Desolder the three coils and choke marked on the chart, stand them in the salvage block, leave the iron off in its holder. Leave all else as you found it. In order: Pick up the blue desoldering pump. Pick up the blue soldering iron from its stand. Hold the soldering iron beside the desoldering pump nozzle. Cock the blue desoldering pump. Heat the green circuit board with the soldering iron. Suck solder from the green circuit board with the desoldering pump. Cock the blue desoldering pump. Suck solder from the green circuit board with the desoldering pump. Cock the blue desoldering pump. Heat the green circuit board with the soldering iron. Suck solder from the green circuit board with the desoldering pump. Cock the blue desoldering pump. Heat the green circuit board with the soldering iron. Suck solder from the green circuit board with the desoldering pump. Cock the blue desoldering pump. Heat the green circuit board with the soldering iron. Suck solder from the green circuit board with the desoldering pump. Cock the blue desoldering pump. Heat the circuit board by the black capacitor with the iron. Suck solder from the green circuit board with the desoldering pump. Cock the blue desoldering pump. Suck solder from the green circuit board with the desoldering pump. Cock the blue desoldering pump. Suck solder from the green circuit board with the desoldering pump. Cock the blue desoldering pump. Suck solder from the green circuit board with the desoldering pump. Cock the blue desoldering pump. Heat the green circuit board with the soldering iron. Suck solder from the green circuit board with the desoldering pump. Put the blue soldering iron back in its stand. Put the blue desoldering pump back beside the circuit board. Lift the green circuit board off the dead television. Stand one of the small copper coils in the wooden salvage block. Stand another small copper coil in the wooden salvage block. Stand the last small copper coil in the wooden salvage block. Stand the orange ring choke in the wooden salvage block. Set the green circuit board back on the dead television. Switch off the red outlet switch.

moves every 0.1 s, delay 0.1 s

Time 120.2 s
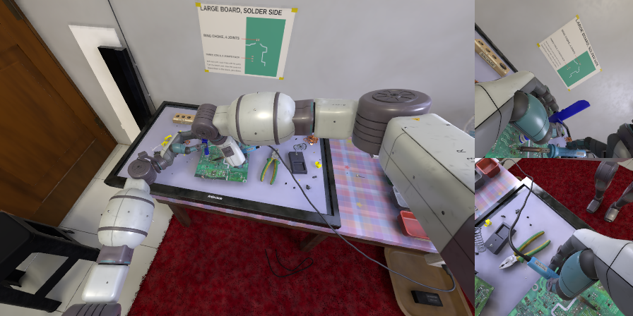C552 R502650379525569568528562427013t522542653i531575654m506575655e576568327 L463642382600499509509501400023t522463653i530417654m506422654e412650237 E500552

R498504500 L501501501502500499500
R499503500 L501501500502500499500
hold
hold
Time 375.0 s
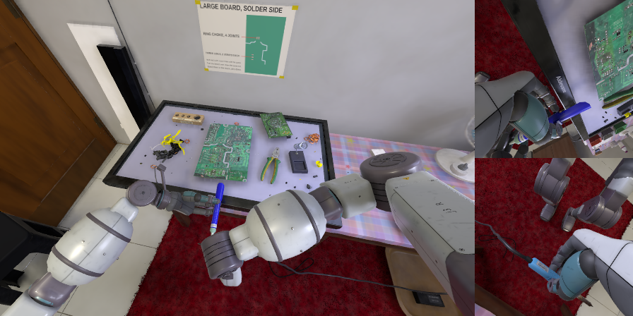C552 R500680290511576564495565424013t519542652i529575654m506576655e594592311 L476662326600501496501400490022t521464653i530419654m505423654e372631220 E500552

R530450514500497494500 L488474518520498500500
R530452516500497494500e521459509 L488474519520498500500
R528454518500497494500 L488475519521498500500
R523460526500498494500 L489475520521498500500
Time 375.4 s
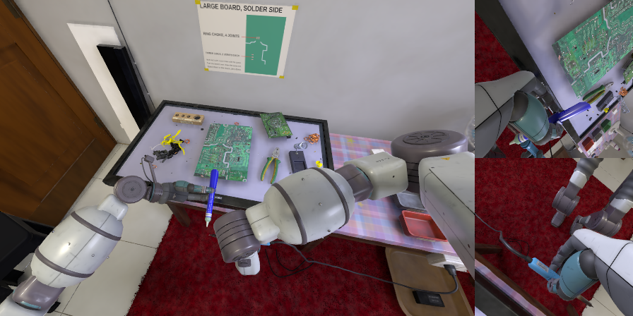C552 R513660295513575565503565424012t519542653i529575654m506576655e604576314 L471652333600503498502407463022t521464653i530419654m505423654e370630218 E500552

R517467535500498494500 L489476520520498500500
R510477545500498494500 L490479522520498500500
R504484553500498495500 L491482525520498499500
R500489557500498496500 L494486529520498499500
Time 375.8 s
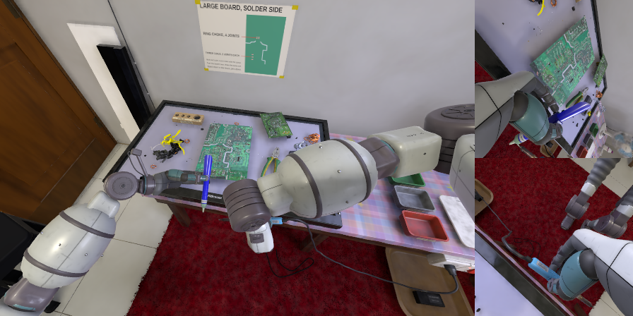C552 R519648310516575565510564424012t519542653i529575654m506576655e608564316 L467642342600503501503421438022t521464653i530419654m505423654e372631218 E500552

R499490559500498496500e493478509 L496489533520498500500
R498490559500498496500e491481509 L498491535520498500500
R498490560500498496500e489482509 L498493537520498500500
R499491559500497497500e488485508 L499495538520498500500
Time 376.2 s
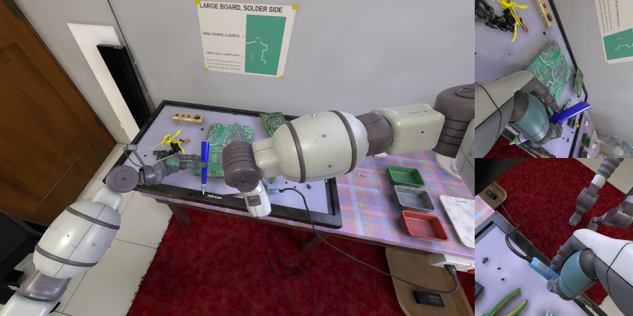C552 R518644333518574564515562423012t519542653i529575654m506576655e605557319 L465638356600503503504442419022t521464653i530419654m505423654e379636223 E500552

R499491558501497497500e487486509 L499495539521498500500
R499490558501497497500e485488509 L499495538520497500500
R498490558500498496500e482490510 L499495537520497500500
R496492556500498496500e479492510 L499494538520497500500
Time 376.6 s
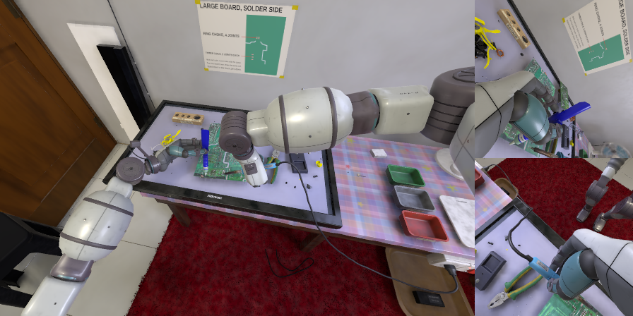C552 R518641357520574564521561424012t520542653i529575654m506575655e599552323 L465636371600502506506467406022t521464653i530419654m505423654e391642232 E500552

R492497551501498497500e475495511 L500496537520498500500
R487504540501498498500 L500498535519498500500
R482512528 L500502530516498500500
R477517520 L500509519510498500500
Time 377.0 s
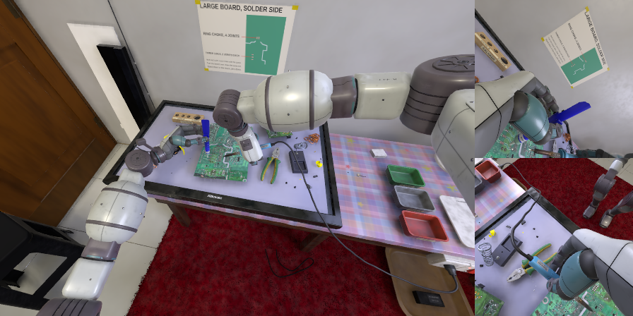C552 R515640376522574564525560424012t520542653i529575654m506575655e588552327 L465635386600500508508494401022t521464653i530419654m505423654e406646243 E500552

R475518516 L500516508
R482513511 L499515501
R491506504 L499507500
L500501500
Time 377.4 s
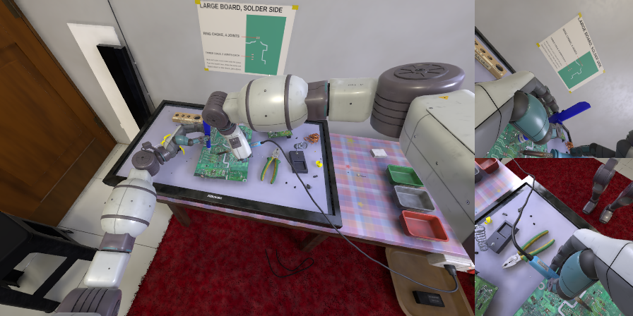C552 R507646382522573565525560424012t520542653i529575654m506575655e580556328 L465640389600499509509500400022t521464653i530419654m505423654e410647245 E500552

hold
R501499500501499500500
R500500500
Rt502529489i501481493
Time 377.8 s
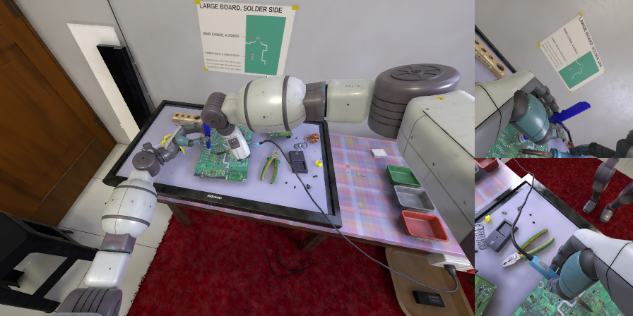C552 R507646382521572566525561425012t520542653i529575654m506575655e580556329 L465640389600500509509499400022t521464653i530419654m505423654e410647245 E500552

hold
R500499500
L500499499
hold
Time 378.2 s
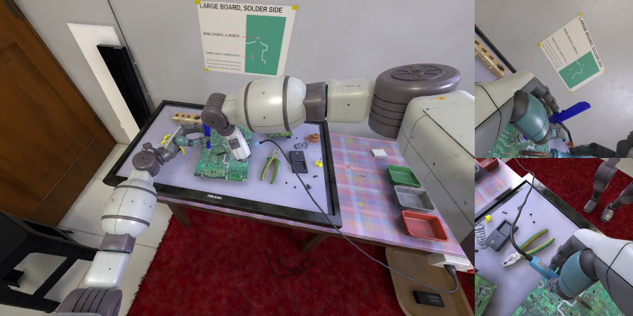C552 R506646382521572566525561425012t520542653i530575654m506575655e580556329 L465640389600500509509499400022t521464653i530419654m505423654e410647245 E500552

hold
hold
R496502504500500502500 L500500501501500499500
R492505508500501504500
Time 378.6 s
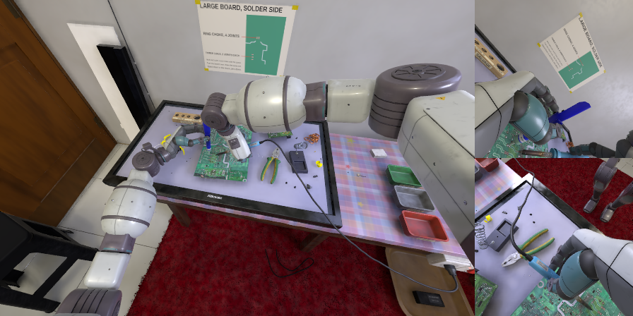C552 R506646382521572566525561425012t520542653i530575654m506575655e580556329 L465640389600500509509500400022t521464653i530419654m505423654e410647245 E500552

R493506507500501504500 L501501501501500498500
R496505503 L501502501500500498500
R498504500 L502502500500500497500
R499503499 L502501500
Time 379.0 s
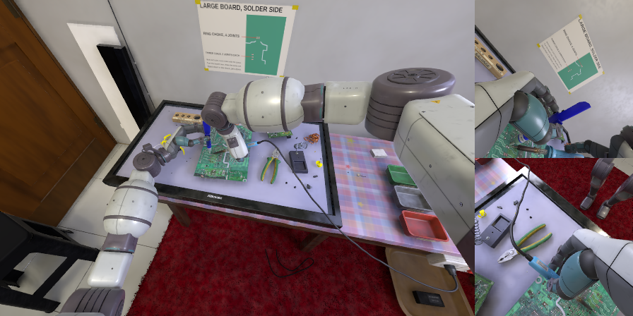C552 R504648384519573565522562424012t520542653i530575654m506575655e579558328 L465640389600497510510500400022t521464653i530419654m505423654e412647245 E500552

L501501501501500498500
R500501499 L500501501501500498500
hold
Rt501529488m500491496
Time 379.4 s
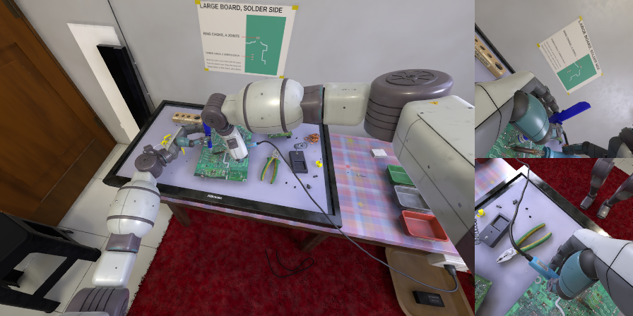C552 R504649384519573565522562424012t520542653i530575654m506575655e579558328 L465640390599494509509501400022t521464653i530419654m505423654e415648245 E500552

hold
hold
hold
hold
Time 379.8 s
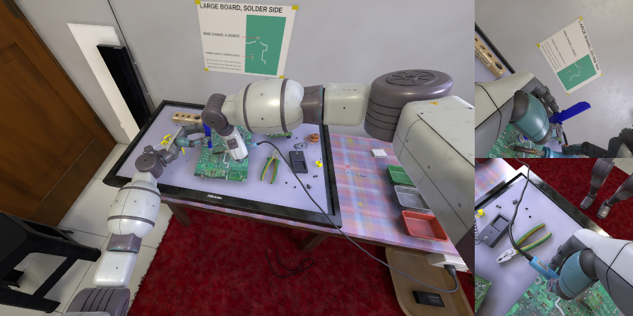C552 R504649384519573565522562425012t520542653i530575654m506575655e579558328 L465640390599494509510501400022t521464653i530419654m505423654e415648245 E500552

hold
hold
hold
hold
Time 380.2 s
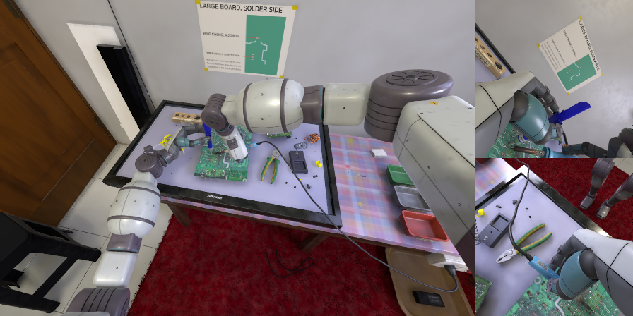C552 R504649384519573565522562425012t520542653i530575654m506575655e579558328 L465640390599494509510501400022t521464653i530419654m505423654e415648245 E500552

hold
hold
hold
hold
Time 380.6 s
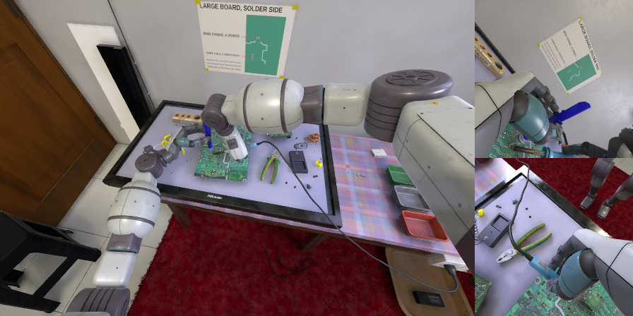C552 R504649384519573565522562425012t520542653i530575654m506575655e579558328 L465640390599494509510501400022t521464653i530419654m505423654e415648245 E500552

hold
hold
Rt500529489
hold
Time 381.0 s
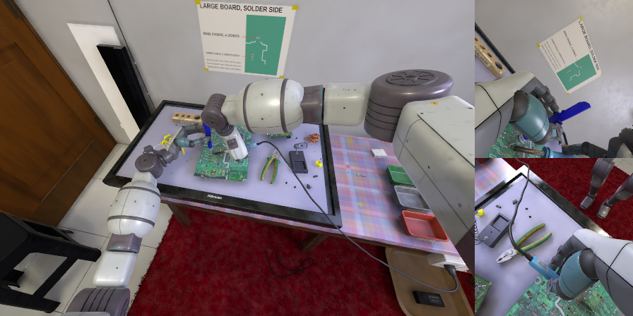C552 R504649384519573565522562425012t520542653i530575654m506575655e579558328 L465640390599494509510501400022t521464653i530419654m505423654e415648245 E500552

Lt502496499i500503499m500501500
hold
hold
L500501500
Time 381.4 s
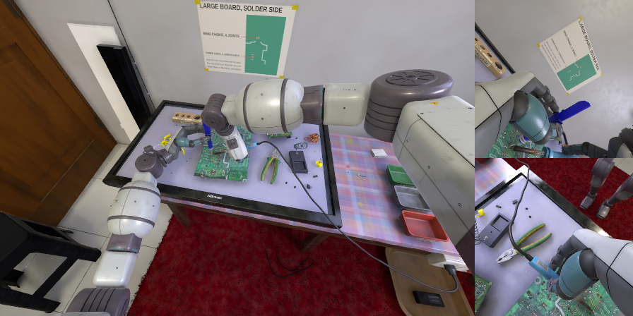C552 R504649384519573565522562425012t520542653i530575654m506575655e579558328 L465640390599494509510501400022t522464653i530419654m505423654e415648245 E500552

hold
hold
Rt499529488m501491496
hold
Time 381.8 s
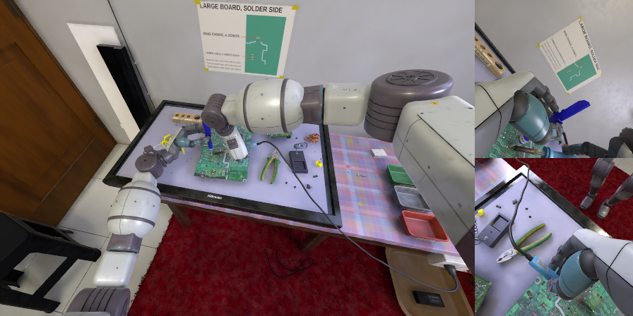C552 R504649384519573565522562425012t520542653i530575654m506575655e579558328 L465641390599494509510501400022t522463653i530419654m505423654e415648245 E500552

hold
hold
hold
hold
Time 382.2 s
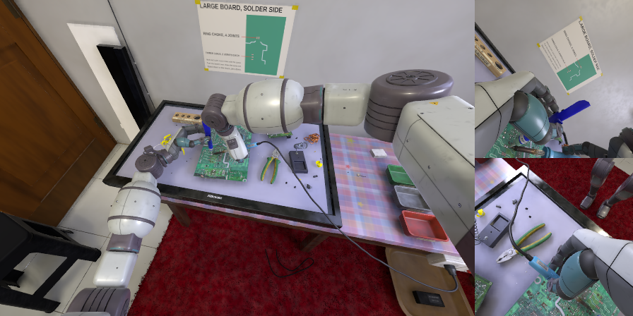C552 R504649384519573566521562425012t520542653i530575654m506575655e579558328 L465641390599494509510501400022t522463653i530419654m505423654e415648245 E500552

Lt500497500
hold
hold
hold
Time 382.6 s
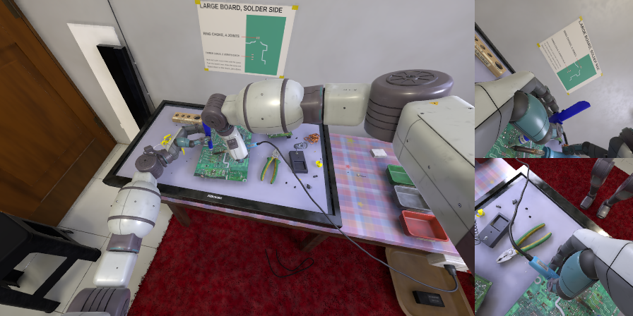C552 R504649384519573566521562425012t520542653i530575654m506575655e579558328 L465641390599494509510501400023t522464653i530419654m505423654e415648245 E500552

hold
hold
L501500500
hold
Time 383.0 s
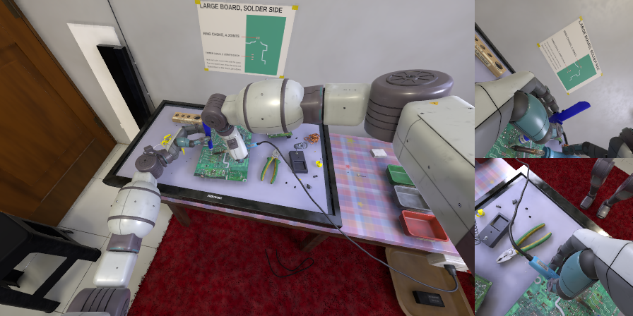C552 R504649384519573566521562425012t520542653i530575654m506575655e579558328 L465641390599494509510501400023t522464653i530419654m505423654e415648245 E500552

hold
hold
hold
hold
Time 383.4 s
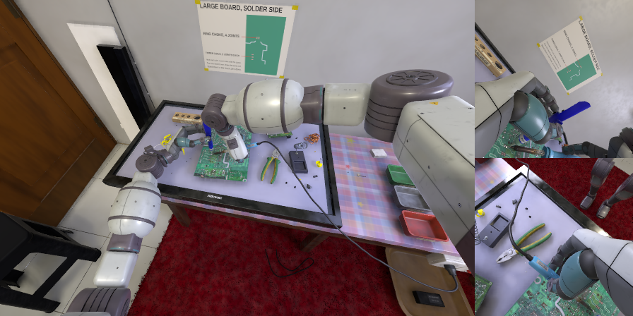C552 R504649384519573566521562425012t520542653i530575654m506575655e579558328 L466641390599494509510501400023t522464653i530419654m505423654e415648245 E500552

hold
hold
hold
hold
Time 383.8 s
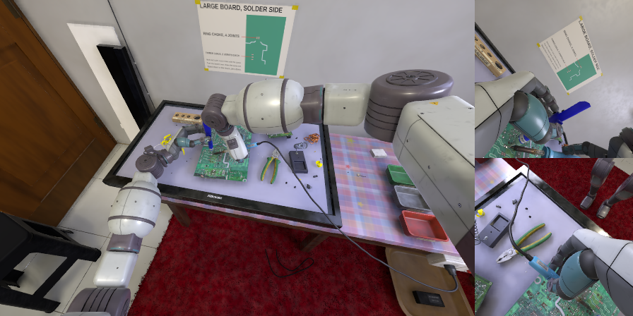C552 R504649384519573566521562425012t520542653i530575654m506575655e579558328 L466641390599494509510501400023t522464653i530419654m505423654e415648245 E500552

hold
L500501500
hold
hold
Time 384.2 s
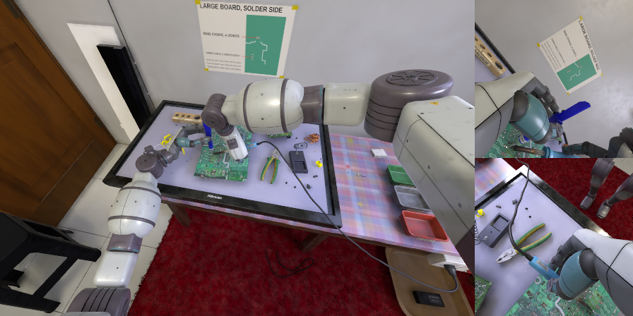C552 R504649384519573566521562425012t520542653i530575654m506575655e579558328 L466641390599494509510501400023t522464653i530419654m505423654e415648245 E500552

Lt500496499
hold
hold
R504498500 L498503501
